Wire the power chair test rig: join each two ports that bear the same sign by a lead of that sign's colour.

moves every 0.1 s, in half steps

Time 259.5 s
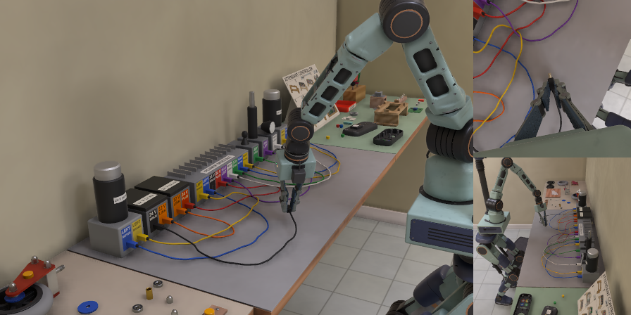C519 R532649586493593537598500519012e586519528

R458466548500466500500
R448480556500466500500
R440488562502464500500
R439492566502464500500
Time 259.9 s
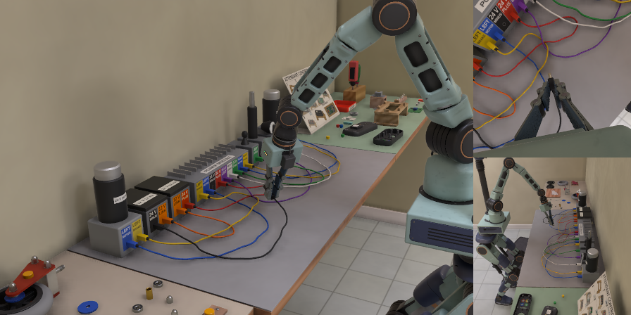C519 R521645599484593534590499544012e585517540

R439496566500464502500
R437496568500464502500
R437496568500466502500
R439496566500466502500
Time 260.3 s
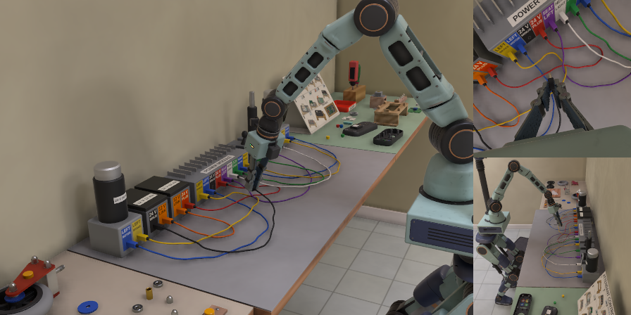C519 R507644613476593528575500566012e580520557

R439498566500464502500
R438504564500464502500
R440518558500468502500
R444530552500472502500
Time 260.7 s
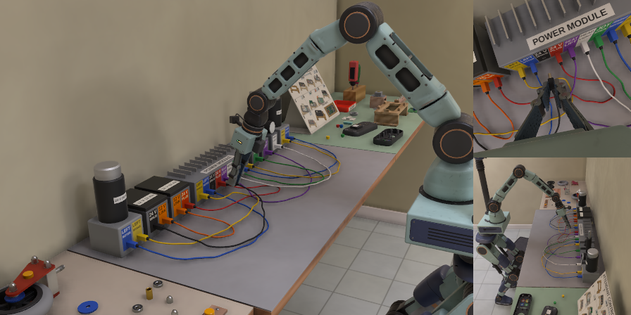C519 R494647627469593521556500583012e576526575

R459536534500480502500
R475534519502486502500
R486520507
R496506500500498500500
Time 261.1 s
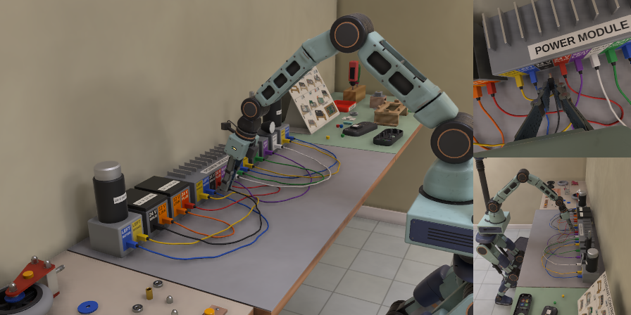C519 R488652631467593519549500587012e572533583

hold
hold
R490502502
R480502507
